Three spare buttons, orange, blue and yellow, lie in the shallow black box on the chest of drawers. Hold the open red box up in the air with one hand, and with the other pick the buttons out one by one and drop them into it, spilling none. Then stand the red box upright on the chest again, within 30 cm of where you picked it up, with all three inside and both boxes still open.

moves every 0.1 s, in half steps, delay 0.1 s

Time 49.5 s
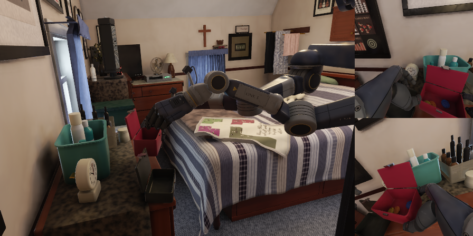C518 R471586461494553416400500508080t514502625i524602626m506591626r490543556l478542551e566555463 L483562426451580535577522560018t515476624i515430625m506456574r490460566l478461560e598565430

R485514505 L560502416484502512500
R479518508 L563506417481502511500
R476522509501500502500 L565506417482502513500
R473522508 L566506416480504514500
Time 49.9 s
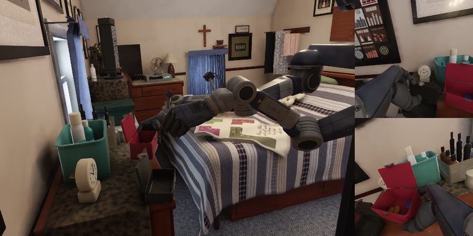C518 R467590463494553416400500507080t515502625i523602625m506591626r490543556l478542551e564556467 L493563410444579527576534556018t515476624i515430625m506456574r490460566l478461560e603576430

R477522508 L566508414480504514500
R481524507 L564508415482502513500e525552468
R485524505 L564508415482502513500e526548466
R491522504 L564506415480504514500e527548459
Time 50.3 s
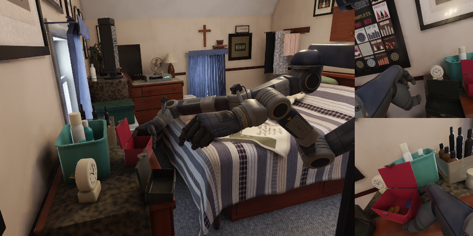C518 R461597465494554416400500507080t515502625i523602625m506591626r490543556l478542551e561559478 L508565389436575516572552547018t515476624i515430625m506456574r490460566l478461560e610592422

R496520502 L565508417480504514500
R500518500502502499500 L566508416482502513500
R504514498 L564508419482502513500
R504508500 L556506427484504512500
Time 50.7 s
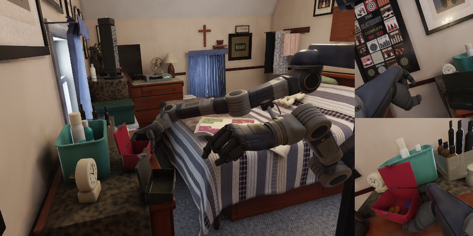C518 R460601465494554416400500508080t515502625i523602625m506591626r490543556l478542551e561560481 L520566373429571507567563538018t515476624i515430625m506456574r490460566l478461560e616600414

R504504500 L543506442486502509500
R504502500 L530504460492502506500
L518500478495502504500
hold
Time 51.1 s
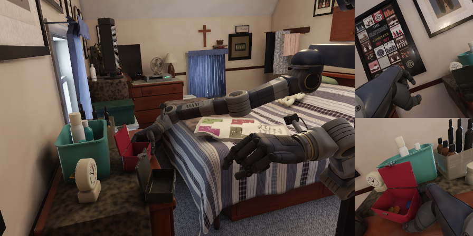C518 R460602465493554416400500508080t515502625i523602625m506591626r490543556l478542551e561561482 L528567361425566503564571531018t515476624i515430625m506456574r490460566l478461560e621605406

hold
hold
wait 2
L499500503
hold
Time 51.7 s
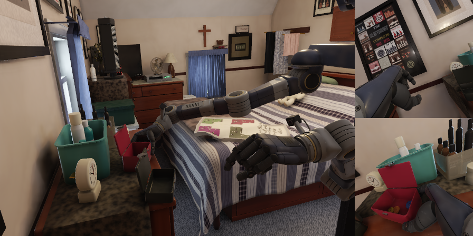C518 R460602465493555417400500508080t515502625i524602625m506591626r490543556l478542551e561561481 L528567361425566502564571530018t515476624i515430625m506456574r490460566l478461560e622606405

hold
hold
R502502499t501518500i500496501m500490499
Rt499500500i500501500m500499500
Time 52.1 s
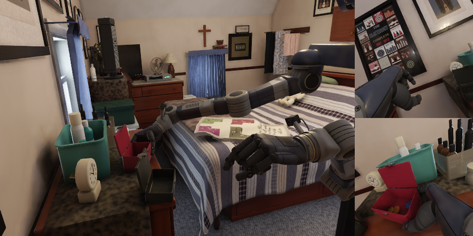C518 R460602465493555417400500508080t516502625i524602625m506591626r490543556l478542551e561561481 L528567361425566502564571530018t515476624i515430625m506456574r490460566l478461560e622606405

Rt500499500m500502500
Rt500498500i500502499m500503500
Rt500498500m500504500 L502500499
Rt500492499m500512500r500499502l500500501
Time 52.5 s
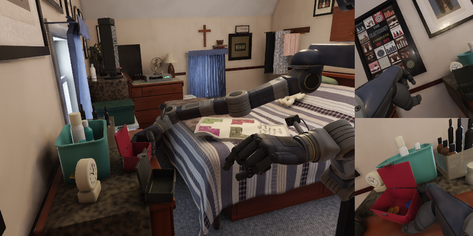C518 R459602465493554416400500508086t516497624i524603625m506593626r490543556l478542551e561561482 L528567361425566502564571530018t515476624i515430625m506456574r490460566l478461560e622606405

Rt500490498i500503499m500512500r500496503l501498505
Rt500491498i500504499r500499505l501499503
Ri500505498m500504499r500499504l501498505
Rt500499500i500503499r500500506l500500503
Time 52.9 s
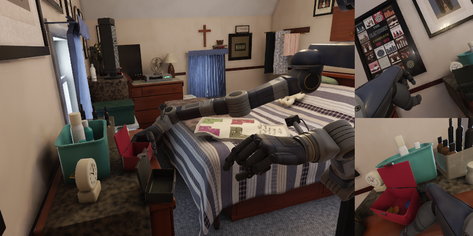C518 R459603465494554416400500508096t515486622i524605624m506606626r490541560l478540555e561561482 L528567361425566502564571530018t515476624i515430625m506456574r490460566l478461560e622606405

R504496500t500501501i500501500r500499505
Rr500500504l500500502
Rr500500502
hold
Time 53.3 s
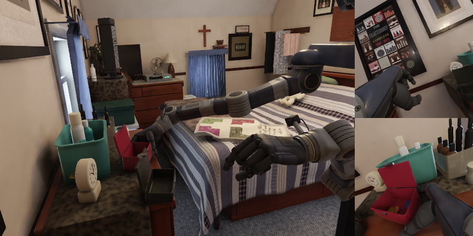C518 R460602465494554416400500508096t515487623i524606624m506607625r490540565l478540558e561561482 L528567361425566502564571530018t515476624i515430625m506456574r490460566l478461560e622606405

R504496503
R505496506l501499501
R505494515
R507494523
R509488533
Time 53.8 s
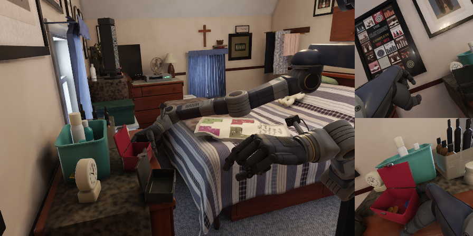C518 R460602468493554416400500508096t516487623i524606624m506607625r490540566l479539559e560561483 L528567361425566502564571530018t515476624i515430625m506456574r490460566l478461560e622606405

R512478541
R515466546
R519454549
R522450547
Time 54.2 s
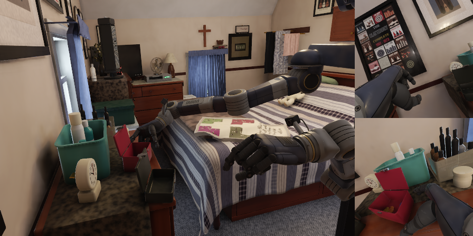C518 R462598476493554416400500508096t516487623i524606624m506607625r490540566l479539559e560560484 L528567361425566502564571530018t515476624i515430625m506456574r490460566l478461560e622606405

R524450542e493472503
R520458533e495476504
R515470522
R508484512
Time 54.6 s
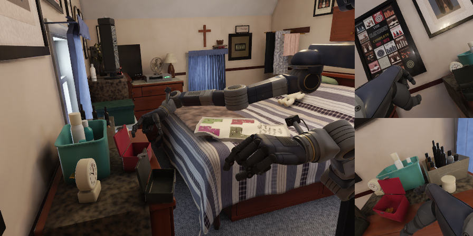C518 R466587485493554416400500508096t516487623i524606624m506607625r490540566l479539559e559554484 L528567361425566502564571530018t515476624i515430625m506456574r490460566l478461560e622606405

R504492505
hold
hold
R510496484504500503500t499506501i500493501m500496500
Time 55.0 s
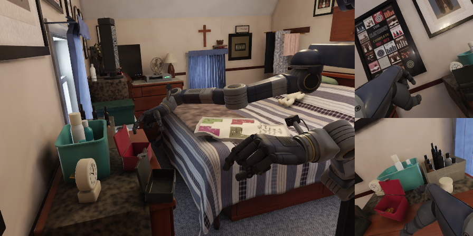C518 R466586487494554416400500508096t516487623i524606624m506607625r490540566l479539559e559554484 L528567361425566502564571530018t515476624i515430625m506456574r490460566l478461560e622606405

R518496467508500503500t499514501i500485501m500488500
R530494442516500501500t500514501i500486501m500488500
R542492420523500502500t500511501i500488500m500488500
R551490401526500503500i500488500m500488500e551502383
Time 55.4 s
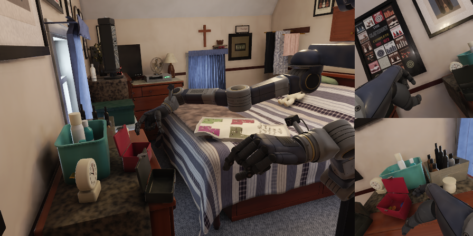C518 R470586480493559420400499508082t515498624i524593625m506597625r490540566l479539559e561554474 L528567361425566502564571530018t515476624i515430625m506456574r490460566l478461560e622606405

R554490395528502502500t500502499i500488500m500488500
R554490395529502502500t500501498i500488500m500488500
R554492395530500503500t500507499i500495500m500488500
R553490396529500504500t500510500i500495500m500495500e584514421
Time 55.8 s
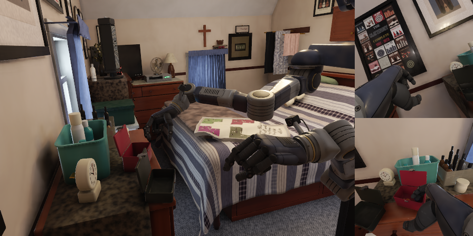C518 R480585459490575434401495509062t515504625i524579626m506583625r490540566l479539559e575556449 L528567361425566502564571530018t515476624i515430625m506456574r490460566l478461560e622606405

R553492396528502502500t500511500i500497500m500495500e585510431
R554492395529502502500t500511500m500497500e585510442
R554492395530500503500t500506499i500495499m500494499r500500499l500500499e582514455
R553492396529500504500t500501500i500499500m500499500r500500501l500500501e574512465
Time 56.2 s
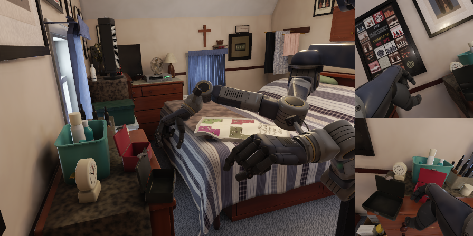C518 R491584437488587452401491509043t515516625i524574625m506575625r490540566l479539559e594559433 L528567361425566502564571530018t515476624i515430625m506456574r490460566l478461560e622606405

R548496400528502502500t500504500i500498500m500498500r500501500l500501500
R532504412526502503500t501513498i499495499m500495499r500501498l500501498
R513514430523500502500t500502500i500501500m500501500r499500500l501500500
R489526452519500502500r500499501l500499501
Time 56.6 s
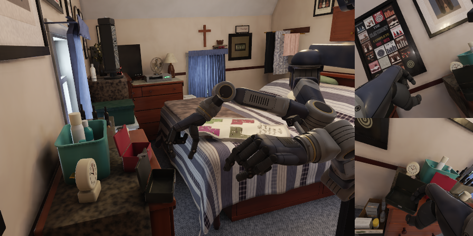C518 R501584414485595474401486507029t516525624i523569625m506570625r490541565l479540558e609563428 L528567361425566502564571530018t515476624i515430625m506456574r490460566l478461560e622606405

R471534472514500502500l500499501
R470530488509500500500
R480518496504500500500
R491506500
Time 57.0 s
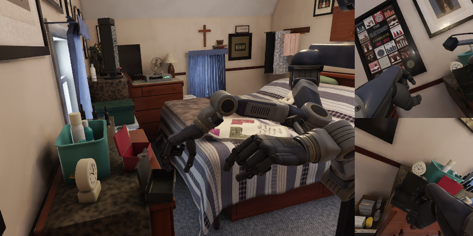C518 R496590408484597483401485505037t515521624i524573625m506573625r490540566l479539559e604564430 L528567361425566502564571530018t515476624i515430625m506456574r490460566l478461560e622606405

hold
hold
hold
hold
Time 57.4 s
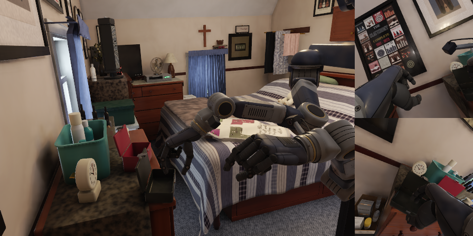C518 R494591408484597484401485505037t515521624i524573625m506573625r490540566l479539559e603565430 L528567361425566502564571530018t515476624i515430625m506456574r490460566l478461560e622606405

hold
R502500504
R501498506
hold
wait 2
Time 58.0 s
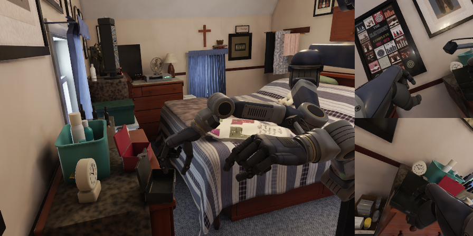C518 R494591409484597484401485505037t515521624i524573625m506573625r490540566l479539559e603565430 L528567361425566502564571530018t515476624i515430625m506456574r490460566l478461560e622606405

R501506502
R501516502
R504528503
R504538503e504514505
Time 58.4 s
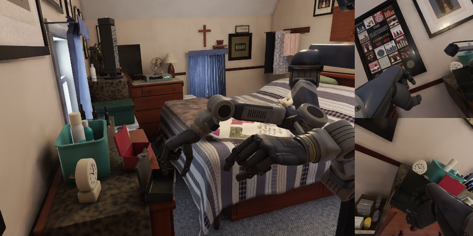C518 R494593409484597484401485505037t515521624i524573625m506573625r490540566l479539559e603566431 L528567361425566502564571530018t515476624i515430625m506456574r490460566l478461560e622606405

R503540501
R501536502
R502526504
R502514504
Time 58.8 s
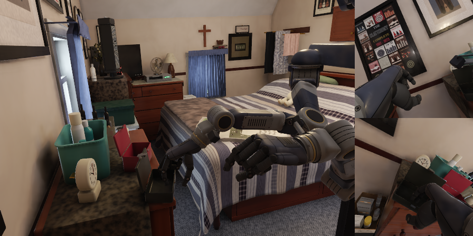C518 R494602409484597484401485505037t515521624i524573625m506573625r490540566l479539559e604569432 L528567361425566502564571530018t515476624i515430625m506456574r490460566l478461560e622606405

hold
R503500501
hold
hold
Rt500505500i500496500m500496500
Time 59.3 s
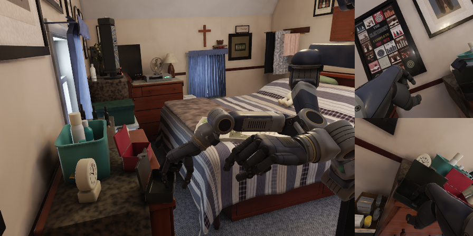C518 R494603409484597484401485505037t515521624i524573625m506573625r490540566l479539559e604570432 L528567361425566502564571530018t515476624i515430625m506456574r490460566l478461560e622606405

Rt500506500i500495500
Rm500495500
Rt500505500i500495500m500495500
Rt500504500i500495500m500495500
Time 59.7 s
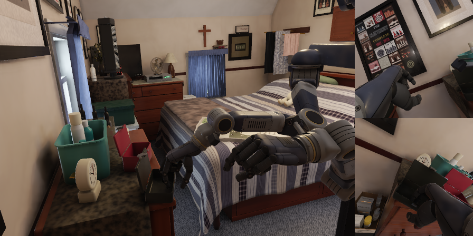C518 R494603409484597484401485505026t515527624i524567625m506568625r490540566l479539559e604570432 L528567361425566502564571530018t515476624i515430625m506456574r490460566l478461560e622606405

Rt500504500i500495500m500495500
Rt500504500i500495500m500495500
Rt500504500i500495500m500495500
Rt500504500i500495500m500495500
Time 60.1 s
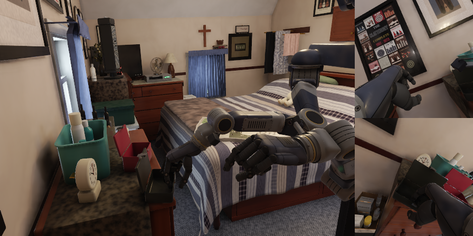C518 R494603409484597484401485505015t515532624i524561625m506562625r490540566l479539559e604570432 L528567361425566502564571530018t515476624i515430625m506456574r490460566l478461560e622606405

Rt500504500i500495500m500495500
Rt500504500i500499500m500495500
Rt500505500m500495500
Rt500505500m500495500
